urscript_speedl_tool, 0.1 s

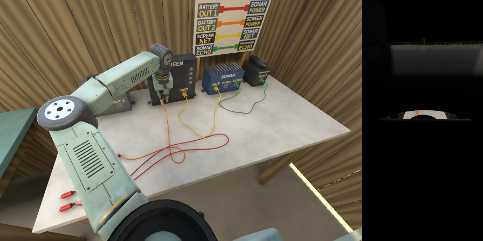R -89 460 589, -5 98 18, 96 0 28, 14. Base. Head -17 47. Camera 1321, 0 73 69, 100 0 0

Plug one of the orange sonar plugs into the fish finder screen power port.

speedl(in_tool([0.000, 0.000, 0.000, 0.00, 0.00, 0.00]), a=5)
rq_move(187)
set_base([0.000, 0.000, 0.00])
set_head([0.00, 0.00])
